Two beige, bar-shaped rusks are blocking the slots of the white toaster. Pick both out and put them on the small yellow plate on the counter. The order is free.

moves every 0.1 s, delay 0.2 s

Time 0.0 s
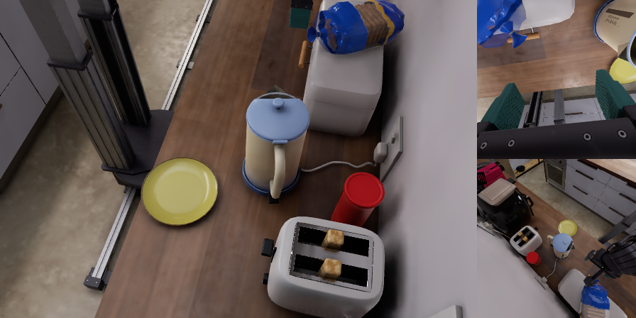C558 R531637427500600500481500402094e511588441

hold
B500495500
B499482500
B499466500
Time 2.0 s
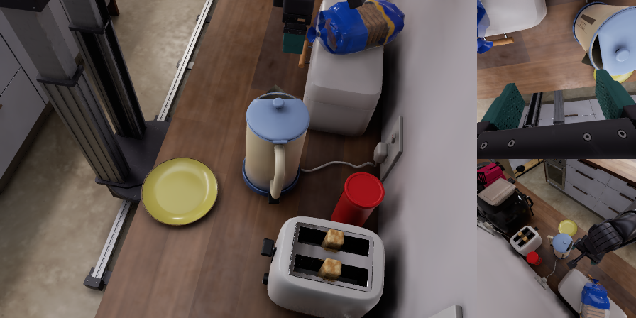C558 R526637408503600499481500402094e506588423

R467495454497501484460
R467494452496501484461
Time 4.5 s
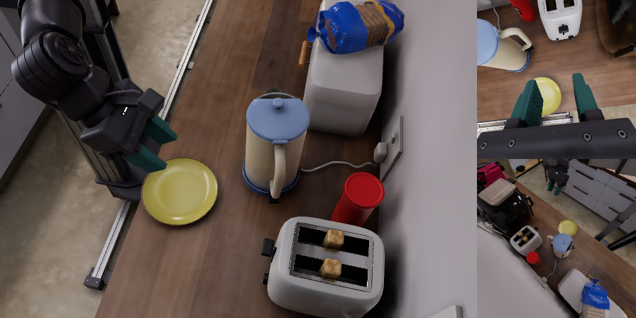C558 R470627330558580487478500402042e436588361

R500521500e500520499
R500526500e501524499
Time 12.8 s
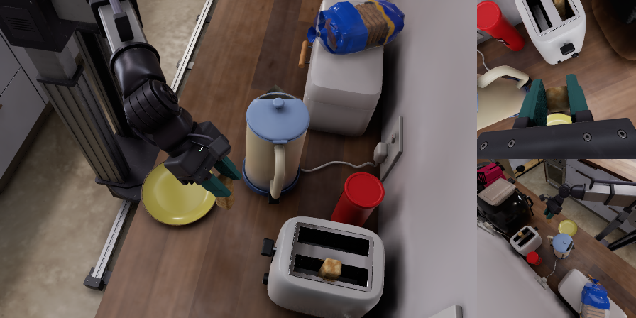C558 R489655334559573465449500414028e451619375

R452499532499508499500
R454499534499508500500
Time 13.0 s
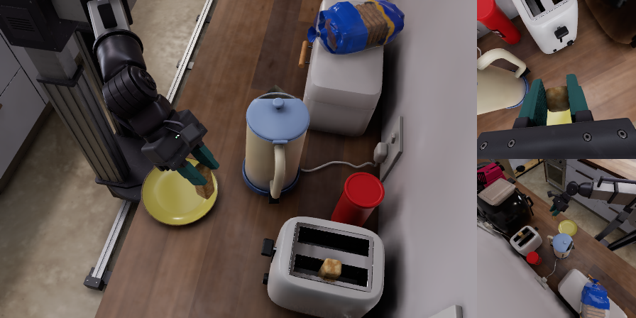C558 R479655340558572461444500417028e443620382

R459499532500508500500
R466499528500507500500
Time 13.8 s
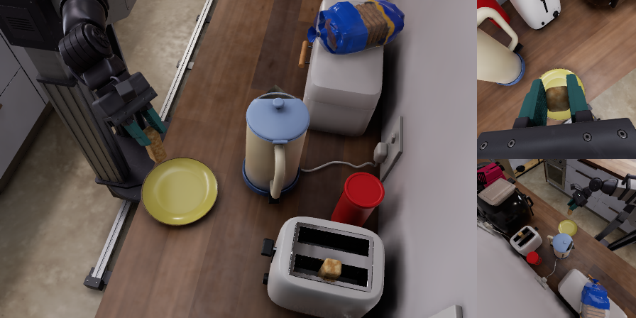C558 R458654357553571453433500425028e427619404

hold
R500501500
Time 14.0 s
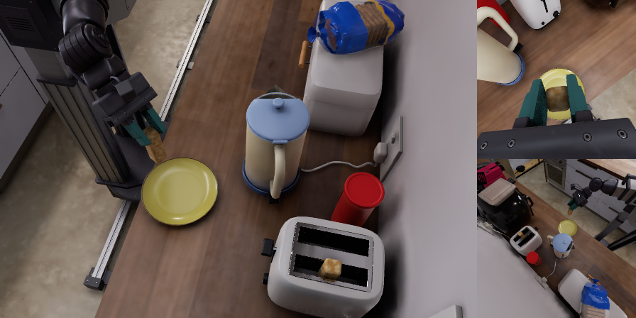C558 R458654357553571453433500425028e427620404

R500505500e500505500
R500512500e500512500
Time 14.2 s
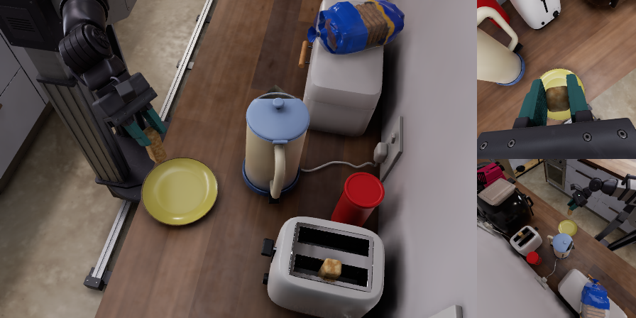C558 R458654357553571453433500425028e427620404

R500519500e500519500
R500525500e500523499
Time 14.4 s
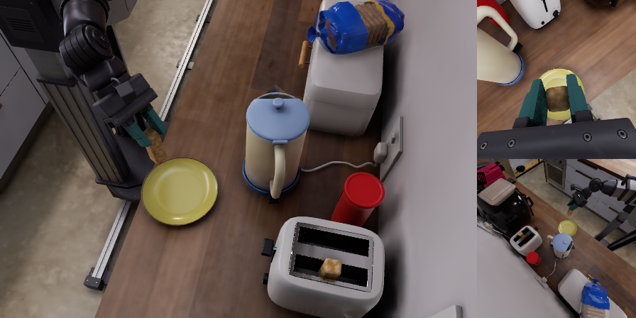C558 R458656357553571453433500425028e427621404

R500529500e501525498
R500532500e502525498
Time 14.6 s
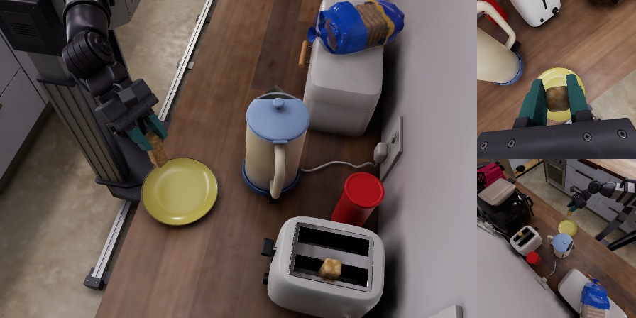C558 R458660357553571453433500425028e427626404

R500531500e501525499
R500530500e501525499
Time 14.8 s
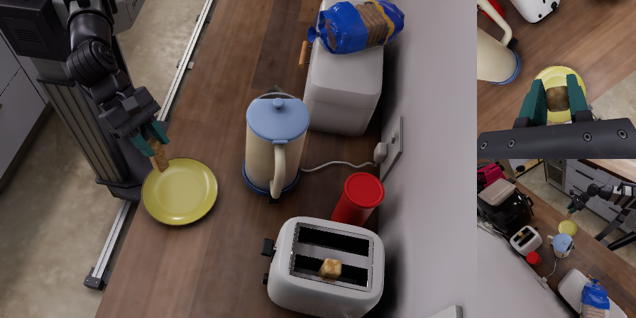C558 R458666357552572454433500425028e427631404

R500528500e500525500
R500530500e500525500
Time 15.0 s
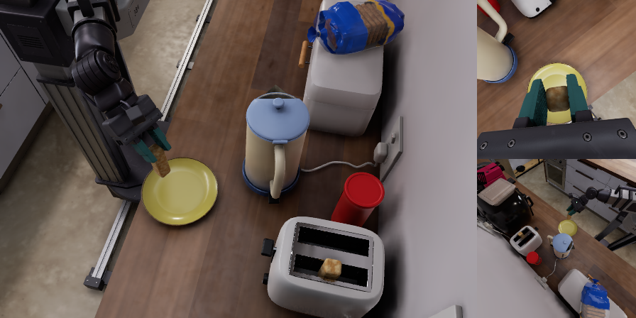C558 R458671357552572454433500425028e427636404

R500529500e500525500
R500529500e500525500
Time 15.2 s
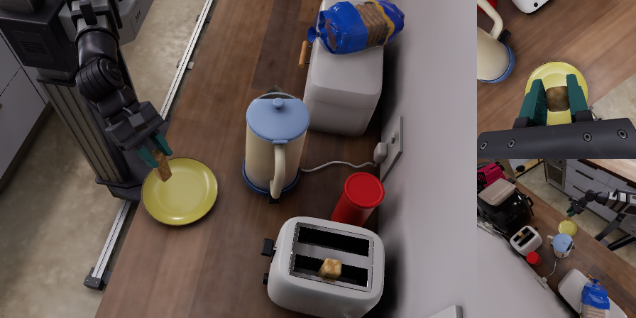C558 R458676357552572454433500425028e427641404

R500528500e500525500
R500529500e500525500
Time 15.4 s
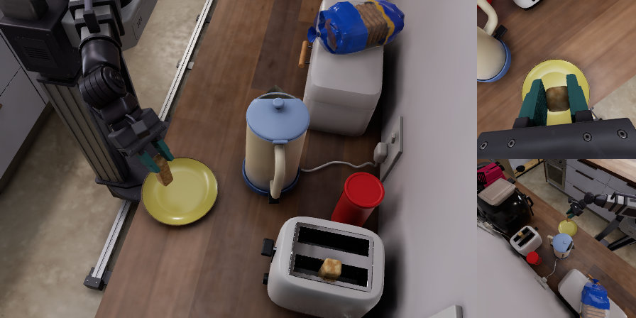C558 R458681357552572454433500425028e427646404

R500529500e500524500
R500529500e500525500
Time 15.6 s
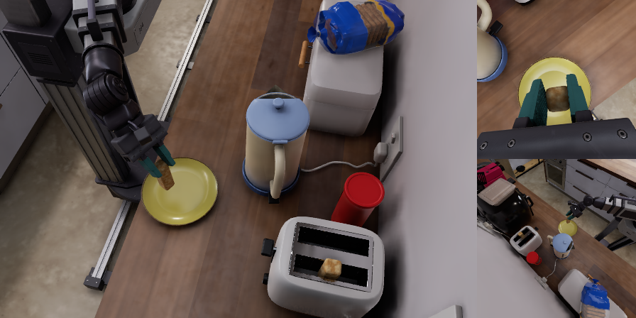C558 R458686357552572454433500425028e427651404

R500527500e500525500
R500524500e499524501
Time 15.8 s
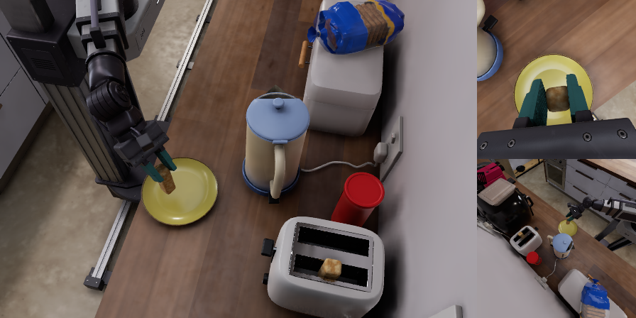C558 R458690357552572454433500425028e427653404

R500519501e498521502
R500512501e499513501
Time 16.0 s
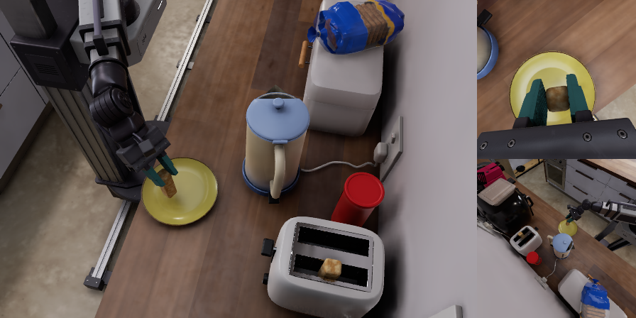C558 R458696357552571453433500425028e427661404

hold
hold
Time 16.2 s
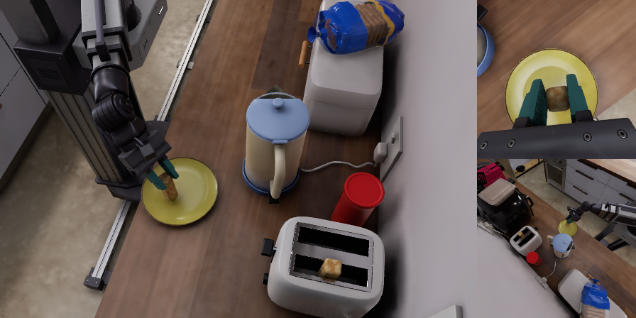C558 R458699357553571453434500425028e427664404

hold
R502502497501500502500
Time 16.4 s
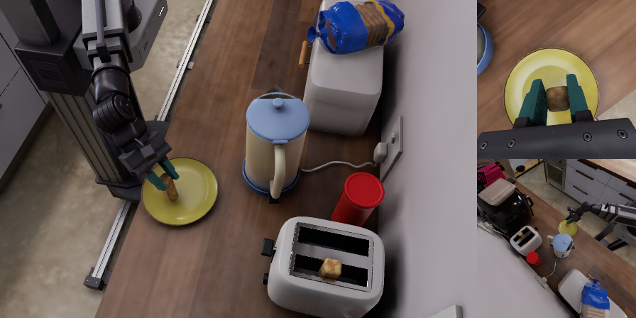C558 R458699357553571453433500425028e427664404

R504504494503500503500
R505505493503500503500
